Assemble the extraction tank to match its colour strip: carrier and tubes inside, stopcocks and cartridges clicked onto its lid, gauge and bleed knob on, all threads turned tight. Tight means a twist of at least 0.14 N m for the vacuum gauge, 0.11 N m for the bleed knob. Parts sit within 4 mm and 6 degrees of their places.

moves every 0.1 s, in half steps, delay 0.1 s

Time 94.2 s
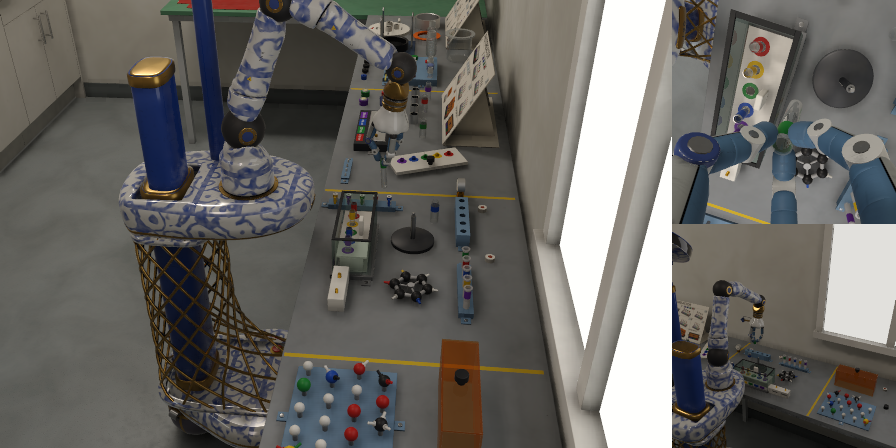C533 R524726666487599506594514470010t500486646i511506646m489507647e462628681

R419560470498476504500
R452572482498486504500
R481570493
R494566498
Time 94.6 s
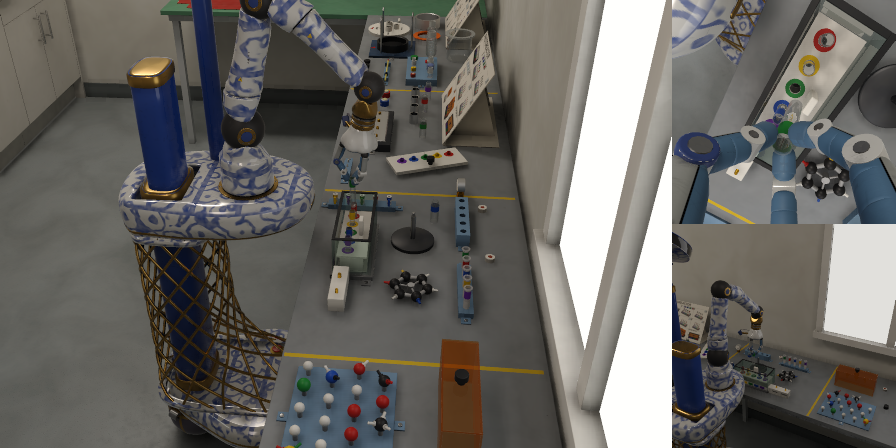C533 R507737659485599503598515488010t500486646i511506646m489507647e455626678

R498564500
R500554500e545516516
R500542500
R500524500
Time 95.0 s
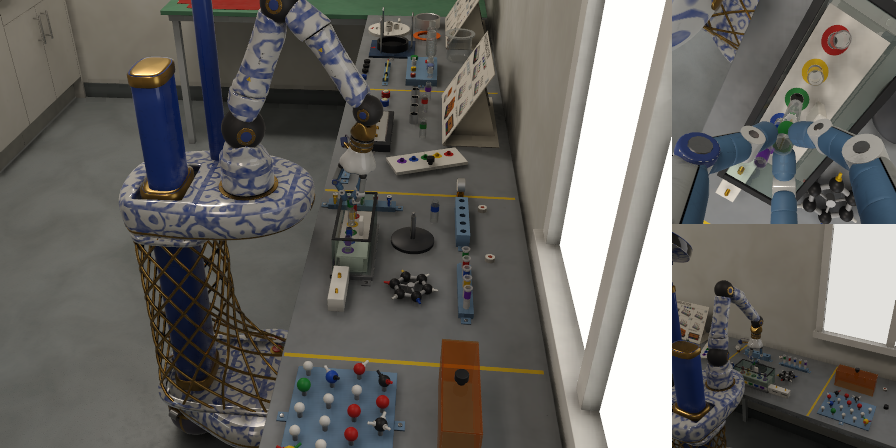C533 R506751659484599502598516488010t500486646i511506646m489507647e466629681

hold
hold
hold
hold
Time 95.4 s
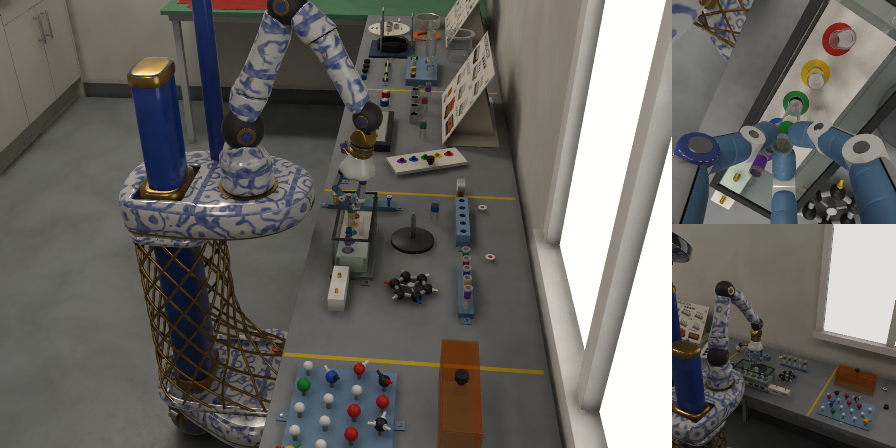C533 R506754659484599502598516488010t500486646i511506646m489507647e469630681

R502500502496500502500i487493493
R504500504492500505500
R502502504
R500506502
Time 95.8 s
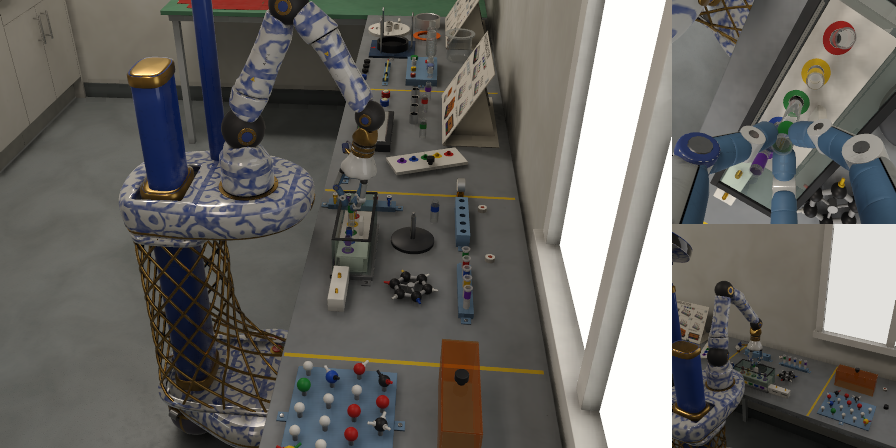C533 R507755660482598499598517488010t500486646i511506646m489507647e470631683

R500506500
R500506500
R500506500
R500508500
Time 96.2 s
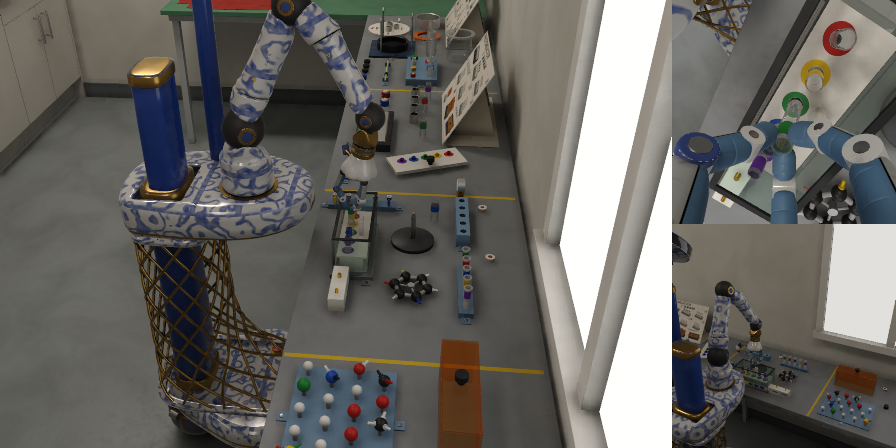C533 R507756660482598499598517488010t500486646i511506646m489507647e471631683

R500510500
R500512500
hold
hold
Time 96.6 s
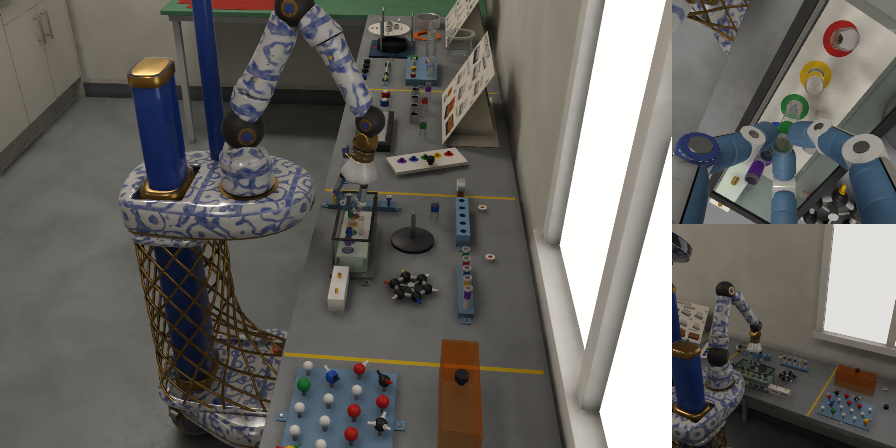C533 R507758660482598499598518488010t500486646i511506646m489507647e473632683

hold
R500508500
R500518500
R500526500
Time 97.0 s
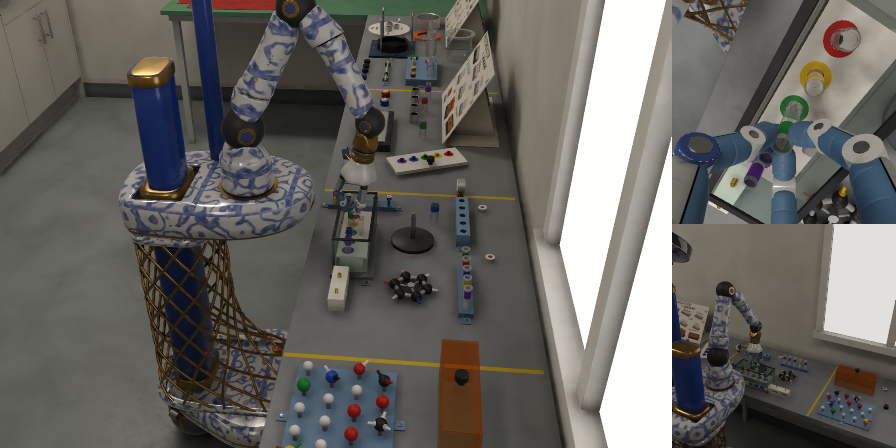C533 R507760660482598499598517488010t500486646i511506646m489507647e474633683

R500528500
R500526500
R498520500
R498512500
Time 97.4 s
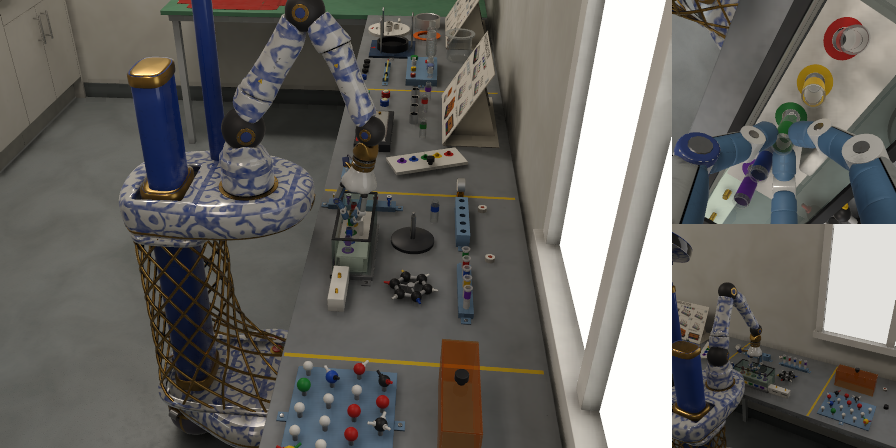C533 R507766660482598499598518488010t500486646i511506646m489507647e479636683

R500508500
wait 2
Rt500508496i490496495m511493493
Rt500503499i497498499m504497498
Rt500499500i501500500m499500500
Rt500499500i501501500m499501500
Rt500498500i501501500m499501500
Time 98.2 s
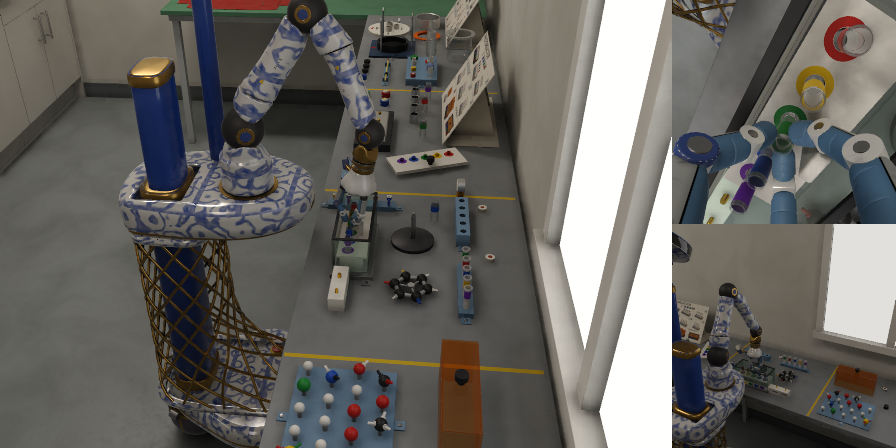C533 R507767660482598499598517488013t500485647i512506647m487507647e481636683

Rt500498500i502501500m498501500
Rt500494500i506503500m494503500
Rt500492500m494503499
Rt500491501i504503500m496502500
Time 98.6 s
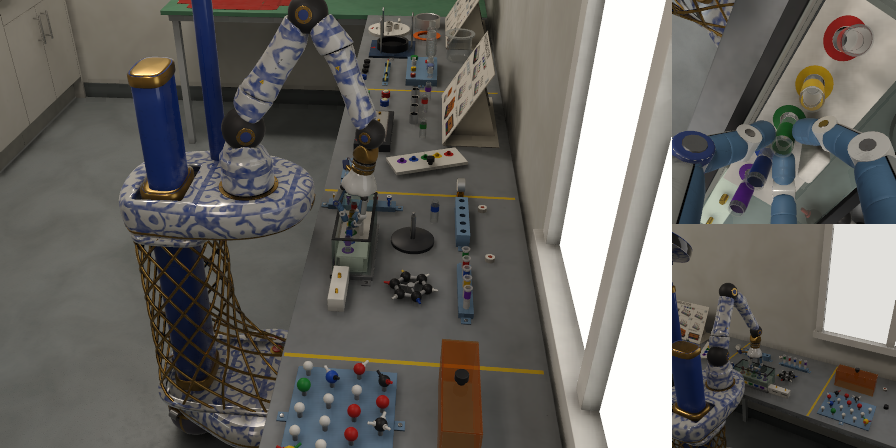C533 R507767660482598499598517488019t500484645i516508647m484509647e481637683

Rt500491502i501502500m499501500
R496498500t500491502
R496478500
R494456500t500492503
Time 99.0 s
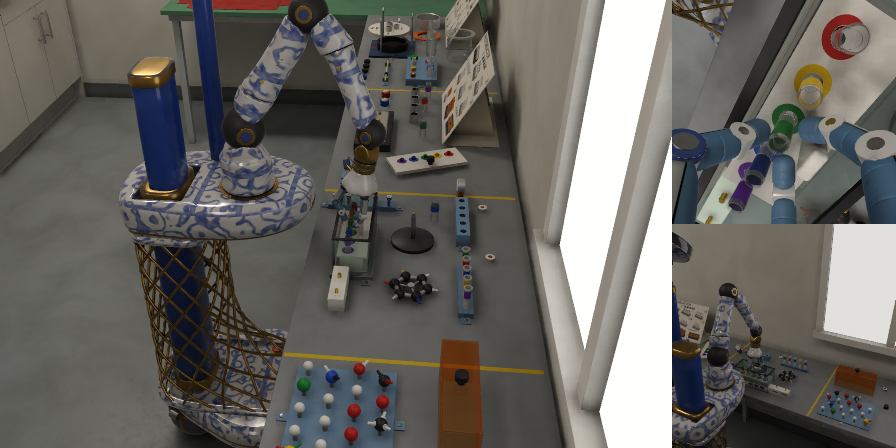C533 R507766660482598499598518488026t500479645i518510647m482511647e481637683

R496448500t500494502
R500454498t500497501
R502472498t500505500
Rt500506499
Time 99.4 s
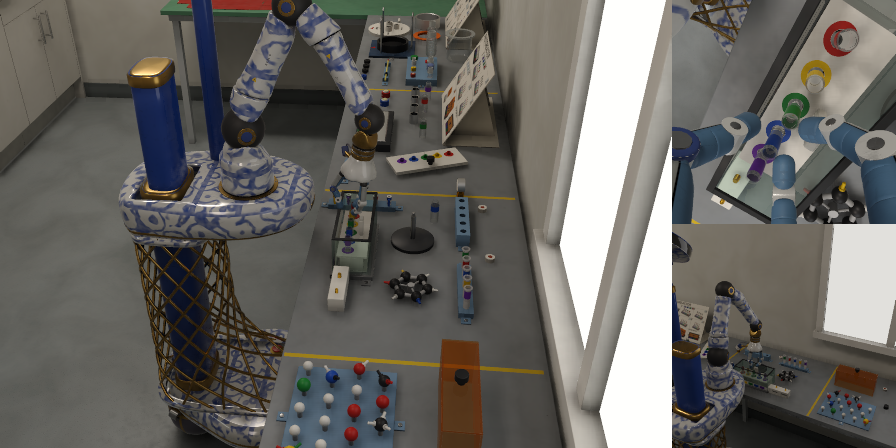C533 R506756660483598499598517488030t500474648i518511647m482511647e471631683

Rt500505499
hold
R502500504t500498500i503501500m498501500
R512500523t500492500i508504500m493504500
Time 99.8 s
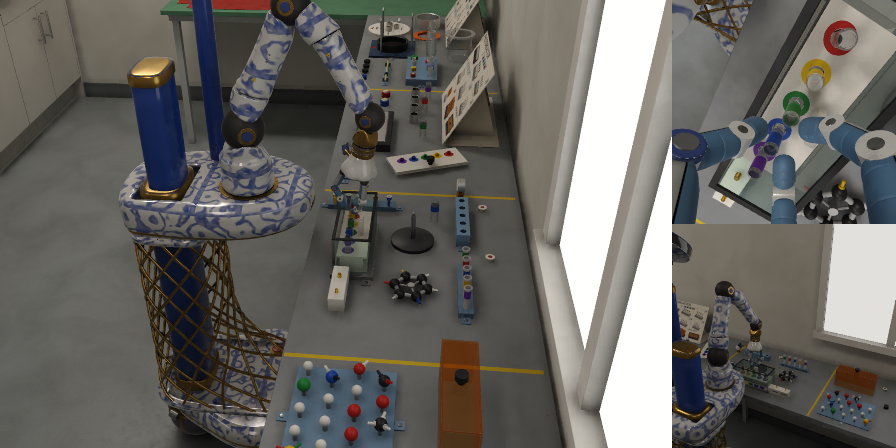C533 R507756660482598499598517488027t500478647i518511647m482511647e471631683

R524500544m493504500
R538502571500500498500i505503500
R550502594502502496500
R557500608503504494500i501501500
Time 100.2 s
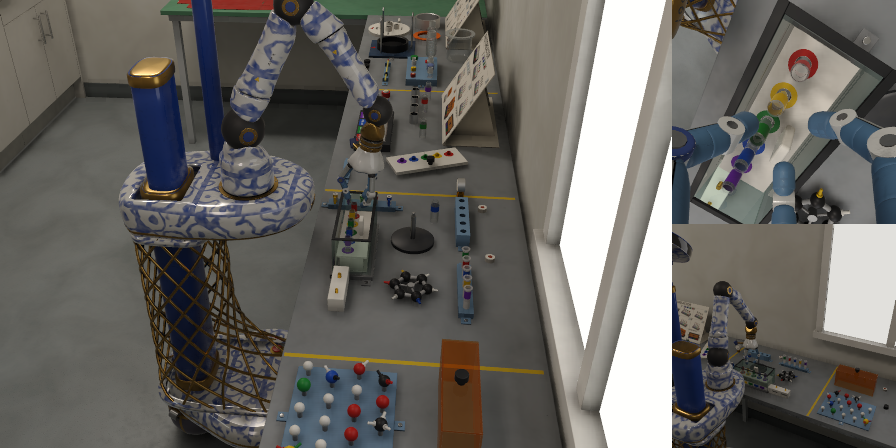C533 R513756672483599499598517488042t500470647i525514647m475514647e472632686

R559502610503504490500e512514545
R559502612505504488500e512516547
R559502614505504488500
R561502611505506490500
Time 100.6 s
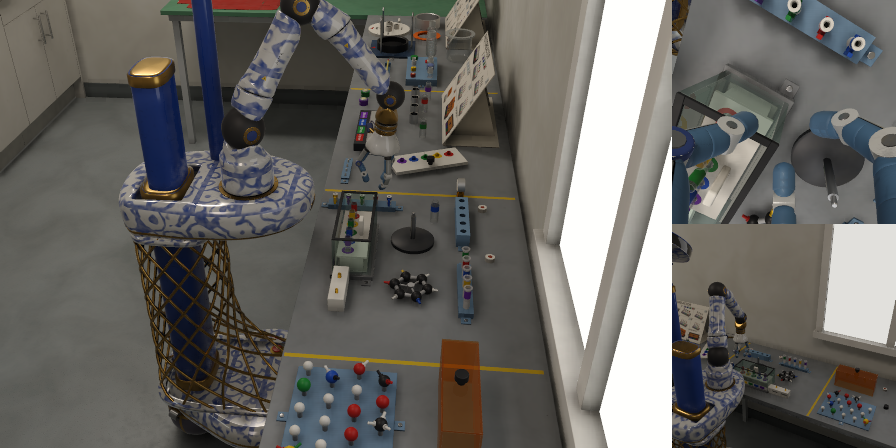C533 R527756697490599501598510485043t500470647i526515647m474515647e476636696

R561502611505506488500
R559502612505504488500
R559500612505504488500
R561500611507506487500
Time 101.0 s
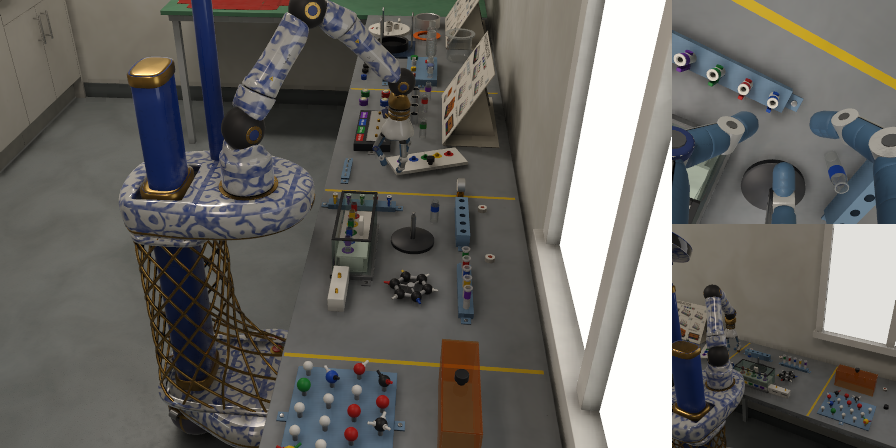C533 R540757721498600504598503482043t500470647i526515647m474515647e480641706

R561502611507506487500
R561504611505504488500
R561506611505504488500
R563516609507504487500
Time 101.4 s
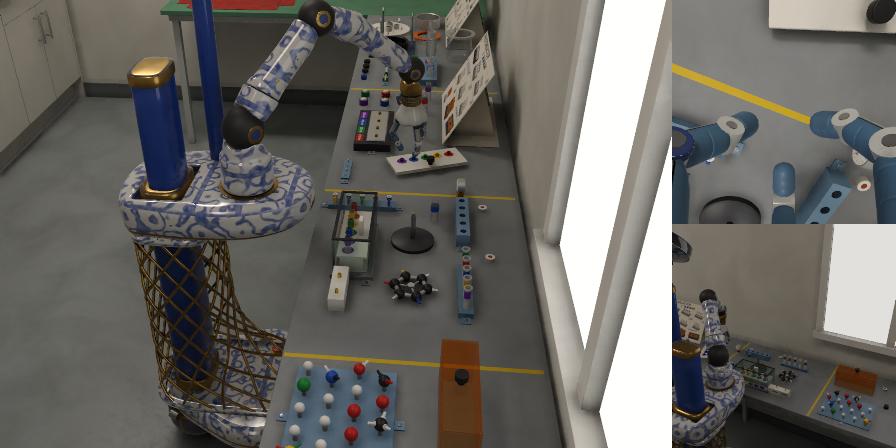C533 R554757746506600507597496478043t500470647i526515647m474515647e484651717

R561528603507504487500
R556546594505504490500e530588550
R549562578e530598544
R534560547e526576524
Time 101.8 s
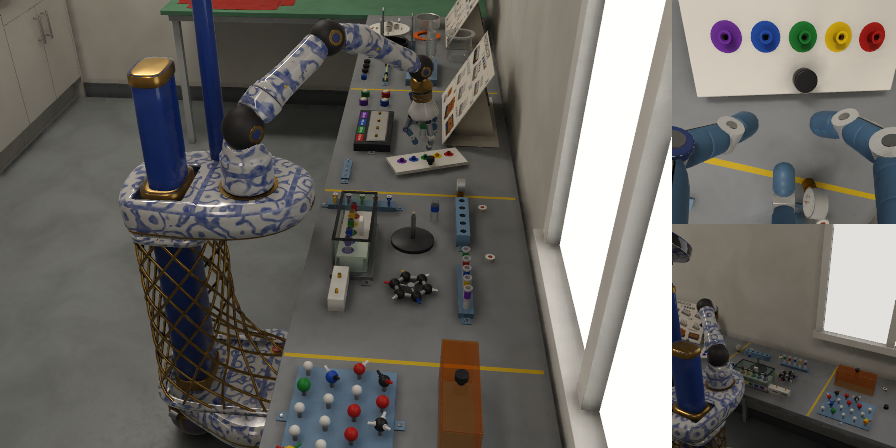C533 R567765768512599509596491475043t500470647i526515647m474515647e491668728

R520546520504500496500
R508524505
R502508502
hold
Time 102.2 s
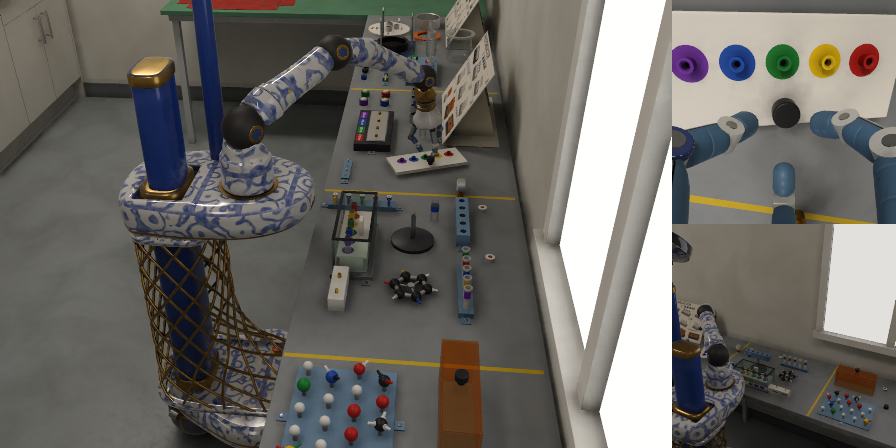C533 R570773773514598511596489475043t500470647i526515647m474515647e495679732

hold
hold
hold
R502518506
R503536512
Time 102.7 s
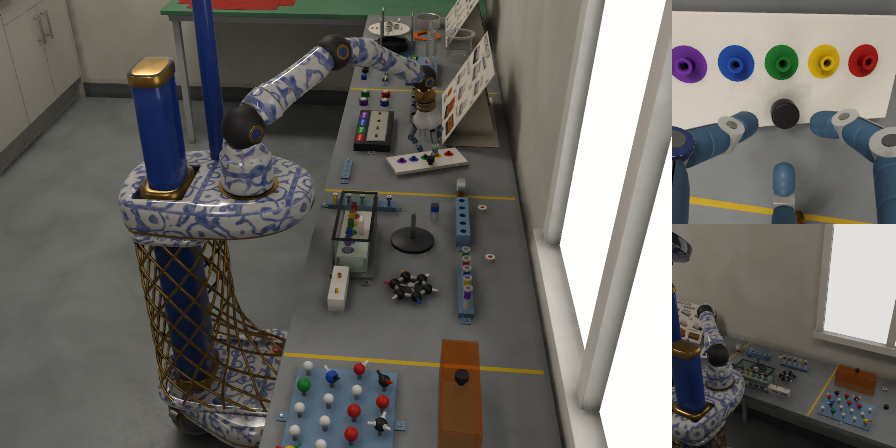C533 R570774773514598511596489475043t500470647i526515647m474515647e495679732

R505544512500502500500
R505542508
R504524502500500500500
R502508500
